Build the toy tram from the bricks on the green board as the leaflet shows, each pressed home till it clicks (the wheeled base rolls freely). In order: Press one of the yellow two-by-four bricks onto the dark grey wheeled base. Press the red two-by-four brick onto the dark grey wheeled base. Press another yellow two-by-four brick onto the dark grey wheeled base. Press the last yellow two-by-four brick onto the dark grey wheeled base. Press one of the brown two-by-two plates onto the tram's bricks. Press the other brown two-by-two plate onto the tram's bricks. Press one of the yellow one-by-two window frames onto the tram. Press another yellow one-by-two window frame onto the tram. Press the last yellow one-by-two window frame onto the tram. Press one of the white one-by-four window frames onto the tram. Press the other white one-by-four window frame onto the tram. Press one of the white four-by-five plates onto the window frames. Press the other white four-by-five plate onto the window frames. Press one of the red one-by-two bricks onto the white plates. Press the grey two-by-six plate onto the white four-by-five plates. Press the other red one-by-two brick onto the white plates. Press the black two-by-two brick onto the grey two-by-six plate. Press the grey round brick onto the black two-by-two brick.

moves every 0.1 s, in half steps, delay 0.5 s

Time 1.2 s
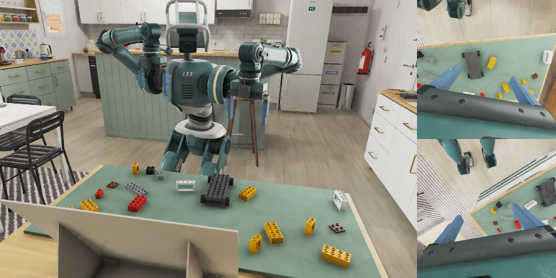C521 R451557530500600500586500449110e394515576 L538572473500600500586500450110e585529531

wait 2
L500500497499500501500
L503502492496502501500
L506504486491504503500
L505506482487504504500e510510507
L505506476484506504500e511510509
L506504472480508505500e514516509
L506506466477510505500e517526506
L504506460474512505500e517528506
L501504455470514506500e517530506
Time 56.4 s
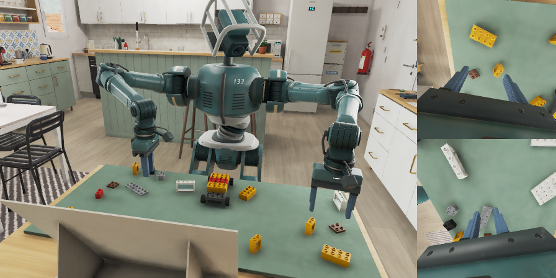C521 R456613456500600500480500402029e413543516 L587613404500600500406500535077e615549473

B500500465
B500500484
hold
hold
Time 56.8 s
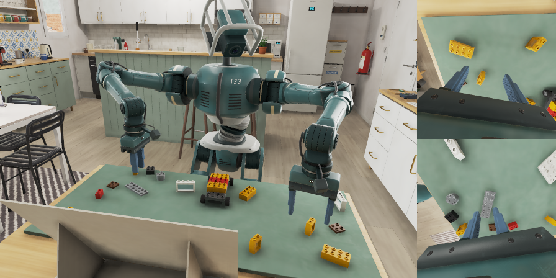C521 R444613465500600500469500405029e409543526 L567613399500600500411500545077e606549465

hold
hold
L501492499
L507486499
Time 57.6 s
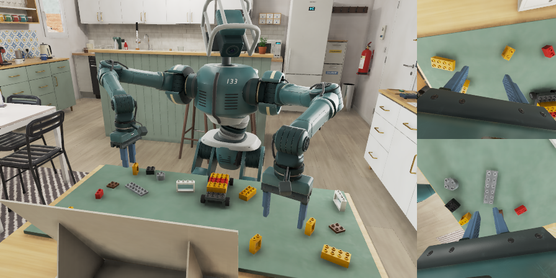C521 R436613473500600500462500408029e405543539 L554613396500600500415500553077e595549457

L585516474
L588524471
L580534474
L568540479
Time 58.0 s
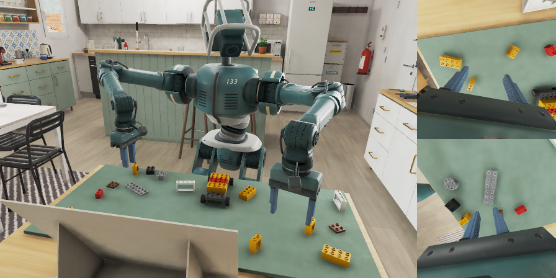C521 R436613473500600500462500408029e405543539 L559610394500600500415500553077e597548458

L546542487500502500500
L523542492
L507534496
L501522499
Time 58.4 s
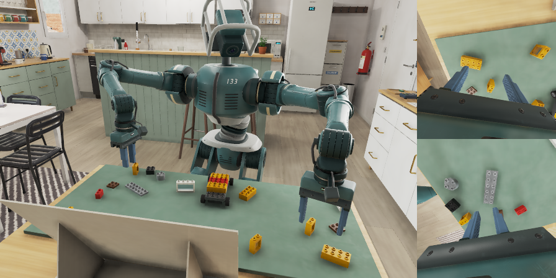C521 R436613473500600500462500408029e405543539 L577614389500600500415500553077e601551459

L500510500
hold
hold
hold
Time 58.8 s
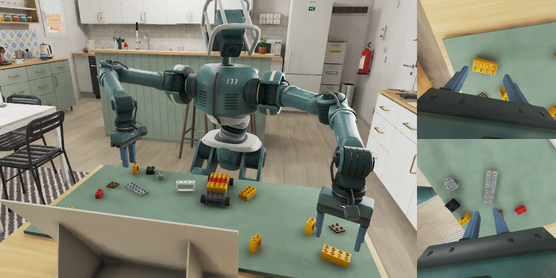C521 R436613473500600500462500408029e405543539 L586622386500600500415500553077e602557459

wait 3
L501504499
L503510500
L503518500
L503524500500498500500
L501530499
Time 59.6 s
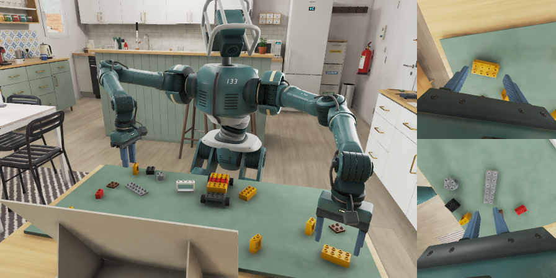C521 R436613473500600500462500408029e405543539 L586624386500600500415500553077e601558458

L500530500
L500522500
L500514500
hold
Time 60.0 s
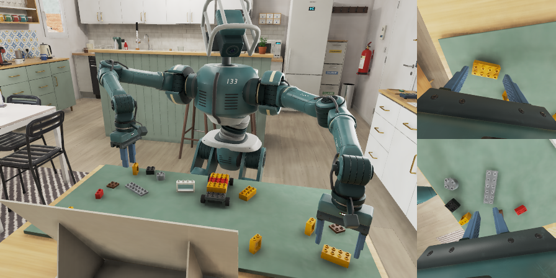C521 R436613473500600500462500408029e405543539 L586627386500600500415500553077e601559458

L500502500
L500500500500500500474
hold
hold
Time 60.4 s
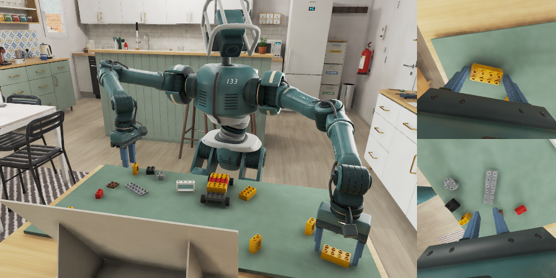C521 R436613473500600500462500408029e405543539 L587633386500600500415500552077e600562458

hold
hold
hold
hold
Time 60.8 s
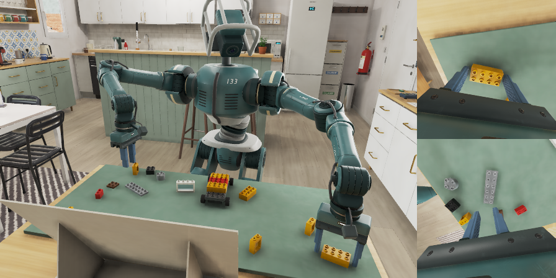C521 R436613473500600500462500408029e405543539 L586633386500600500415500552072e600563458

hold
L500492500
L499480501
L487468510
L473460521500498500500
L454460539500496500500e531458515
L437466552500494500500e529464513
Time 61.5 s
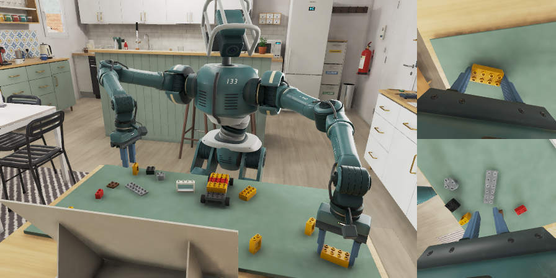C521 R436613473500600500462500408029e405543539 L586633386500600500415500552062e600563458

L422474563500490500500e521468510
L416478566500486500500e513478507
L415480567500486500500e503482503
L415480567501486501500e494482500
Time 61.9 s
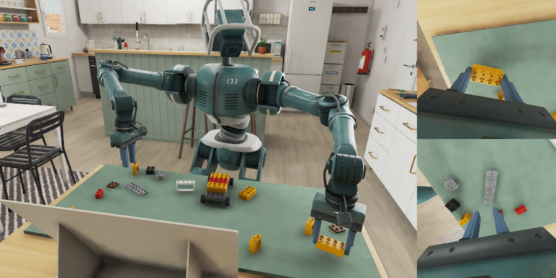C521 R436613473500600500462500408029e405543539 L582626389500600500414500552062e603559459

L414480566501486501500e486480497
L414482566500486500500e478480494
L415482567500486500500
L415482567500484500500
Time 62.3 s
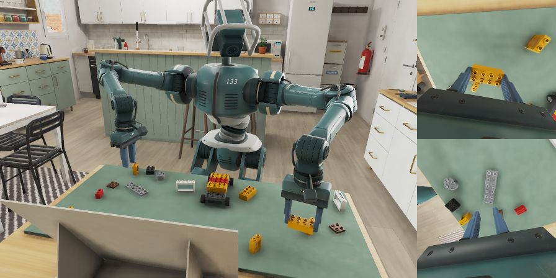C521 R436613473500600500462500408029e405543539 L565620402500600499411501545062e608551462

L415480567501486501500
L414480566501486501500
L414482566500486500500
L416486566500488500500e439476492
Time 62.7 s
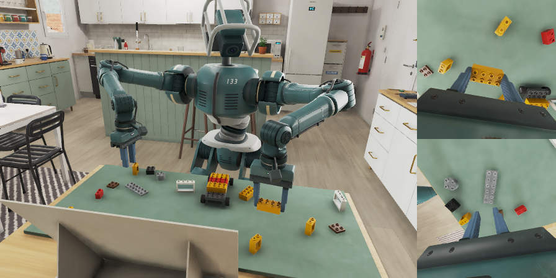C521 R436613473500600500462500408029e405543539 L547616417500600499406501535062e606547462

L427494559500492500500
L438506548500494500500
L458520532
L476530518
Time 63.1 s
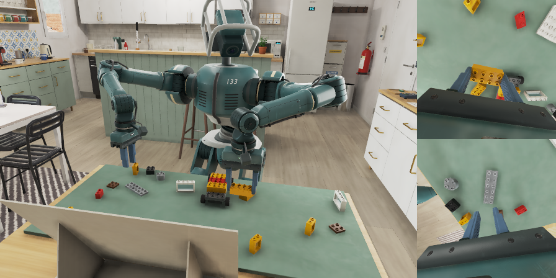C521 R436613473500600500462500408029e405543539 L528612431500600500403500525062e598544459

L491532508
L497524503
L500514500
hold
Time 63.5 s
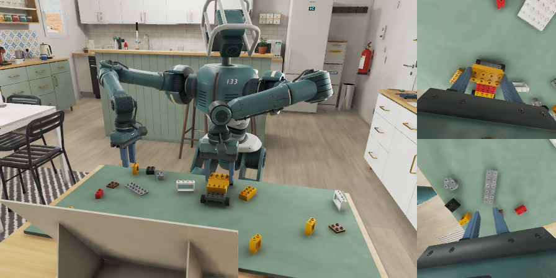C521 R436613473500600500462500408029e405543539 L513611442501600500402501519062e586540458

hold
hold
hold
hold
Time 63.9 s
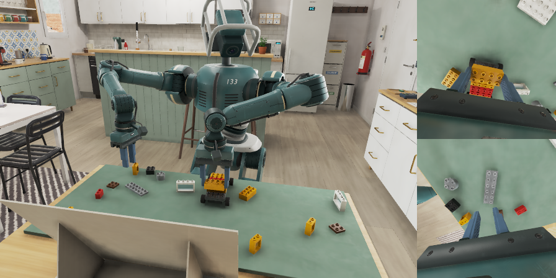C521 R436613473500600500462500408029e405543539 L511617444500600500402500519062e582542457

hold
L503500500501498501500
L503502500503496503500
L503502500503496503500
L501504501501496501500
L501508501
L501516501
L500520500
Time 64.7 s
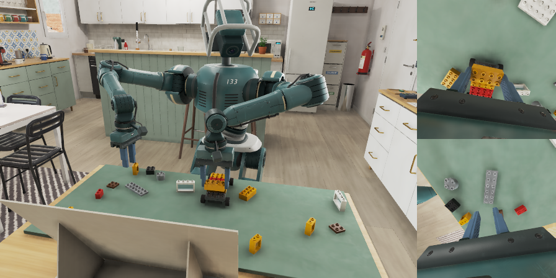C521 R436613473500600500462500408029e405543539 L512617444500600500402500518062e583543457

L500520500
L499514501
L500510503
L500506503
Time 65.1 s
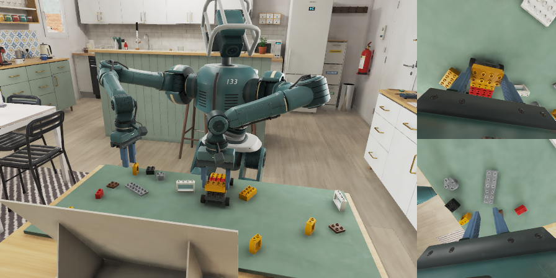C521 R436613473500600500462500408029e405543539 L512619444499600501401498516062e584544456

L501504504499502501500
L500504503
L501506501
L503506500503498500500
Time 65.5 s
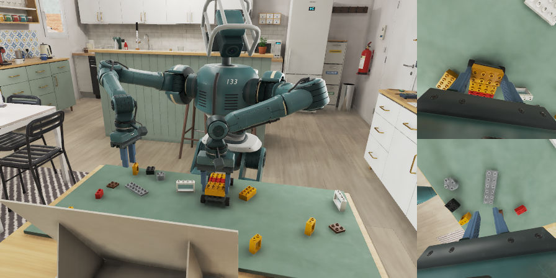C521 R436613473500600500462500408029e405543539 L512622444499600501401498516062e583545456

L503504500503496500500
L500502500500498500500
L499504501500504500500
L499504501500504500500
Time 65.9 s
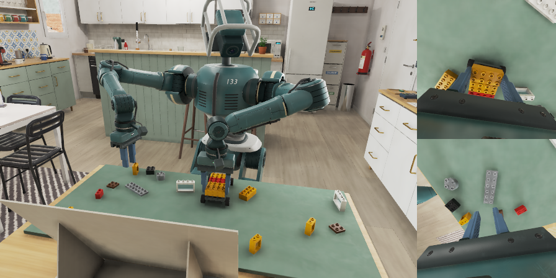C521 R436613473500600500462500408029e405543539 L512623445498600501401498517062e584546456

L500506500500500500500
L500514500500498500500
L500522500
L500528500
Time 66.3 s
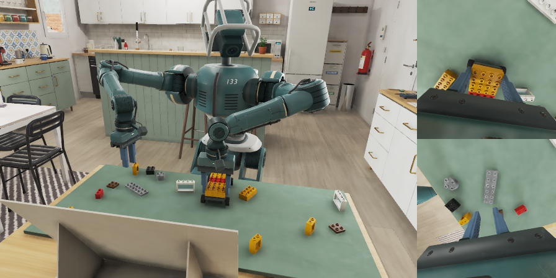C521 R436613473500600500462500408029e405543539 L512624445498600501401498516062e584546456

L500534503
L500532503
L500528503
L501520501
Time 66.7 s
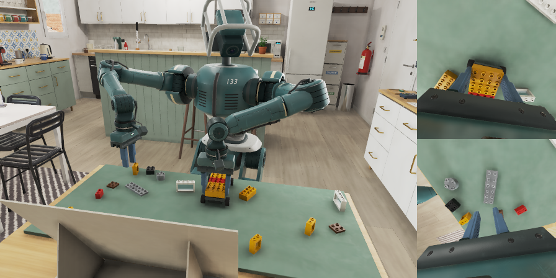C521 R436613473500600500462500408029e405543539 L512624445498600501401498517062e584546456

L501512501
L501506501
L501502501
hold
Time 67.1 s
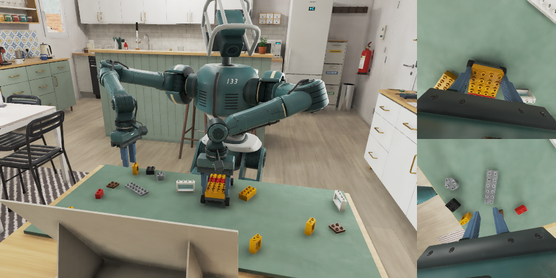C521 R436613473500600500462500408029e405543539 L512625445499600500401499516062e583547456

hold
L500502500
hold
hold
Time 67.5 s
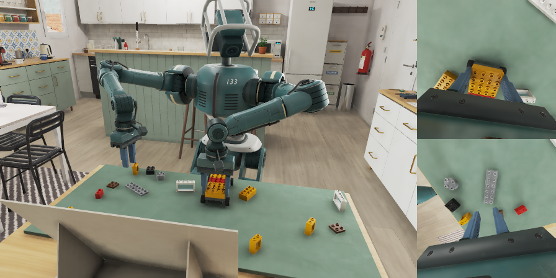C521 R436613473500600500462500408029e405543539 L512625445499600501401499516062e583547456

hold
L500502500500500500512
hold
hold
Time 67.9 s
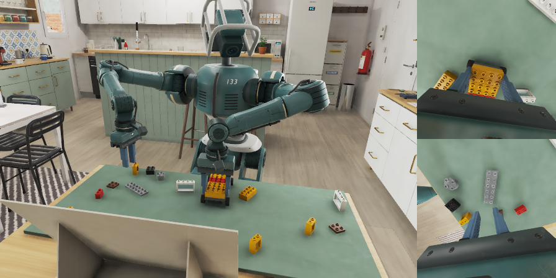C521 R436613473500600500462500408029e405543539 L512625445498600501401498516062e584547456

hold
L500494500
L500486500
L500474500
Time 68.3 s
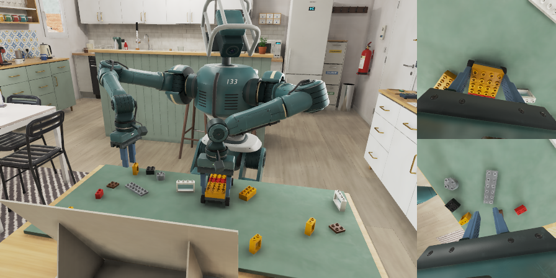C521 R436613473500600500462500408029e405543539 L512625445498600501401498516071e583547456

L501462501e506476506
L510458504500492500500
L520466509500482500500
L532478513501468499503
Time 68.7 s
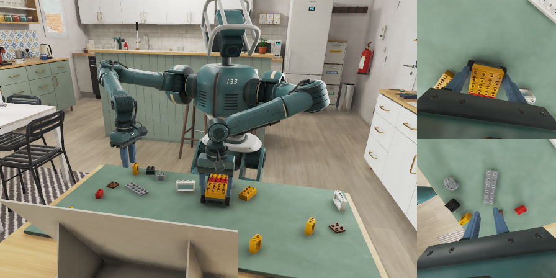C521 R436613473500600500462500408029e405543539 L512624445498600501401498516074e584547456

L545486518501454499500
L553494521499442499500
L559500524499434499500
L562506524500430497500
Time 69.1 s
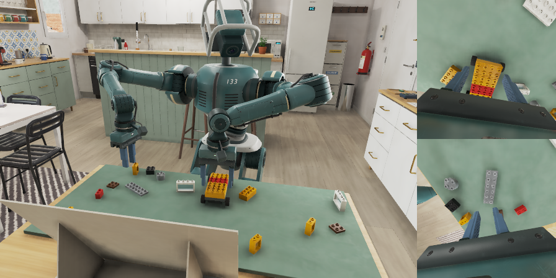C521 R436613473500600500462500408029e405543539 L514616446498600501401498512074e585543457

L562510524500430497500e552494520
L556514524500436497500
L548518521499444499500
L538526516500458500500
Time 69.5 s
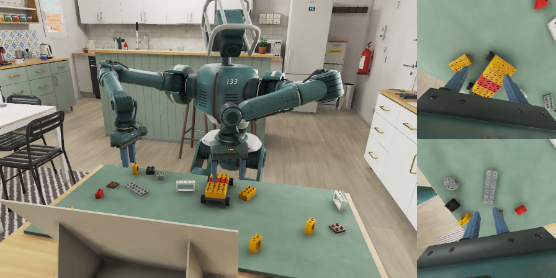C521 R436613473500600500462500408029e405543539 L523614450498600500403498476077e594540459

L525532509501476499500
L514534506501488499500
L506530503
L501518501
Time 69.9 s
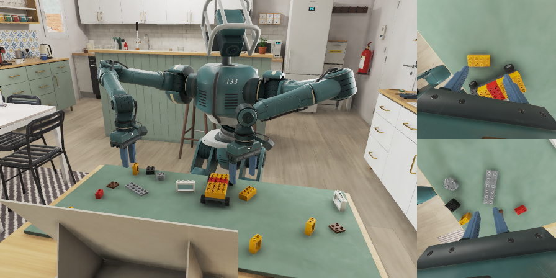C521 R436613473500600500462500408029e405543539 L536616455500600500426500433077e606539464

L500508500
hold
hold
hold
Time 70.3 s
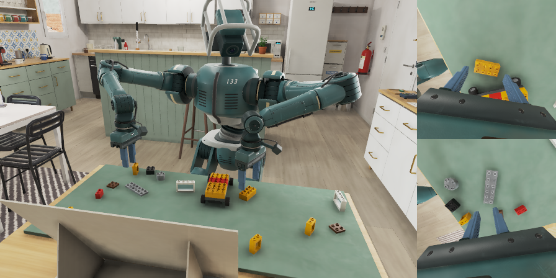C521 R436613473500600500462500408029e405543539 L541623457500600501438500421077e611542465

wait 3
L499504499
L496510498
L494516500499498499500e493516493
L494522500e499522493
L497526500
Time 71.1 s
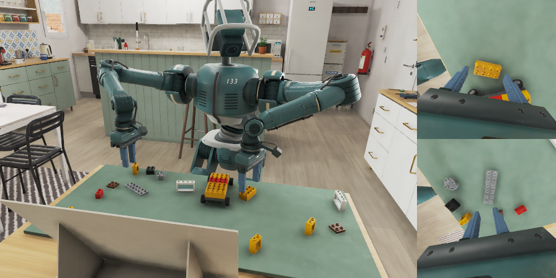C521 R436613473500600500462500408029e405543539 L541625457500600501438500421077e611543465

L500526500
L500522500
L500516500
hold
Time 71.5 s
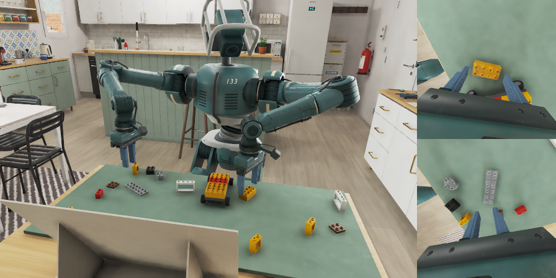C521 R436613473500600500462500408029e405543539 L540627457500600500439500421077e609545464

hold
L500500500499500501474
hold
hold
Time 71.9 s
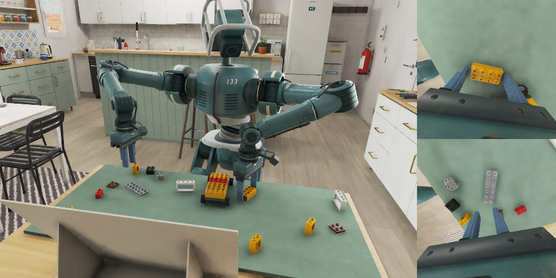C521 R436613473500600500462500408029e405543539 L540632457500600500439500421077e608548462

hold
hold
hold
hold
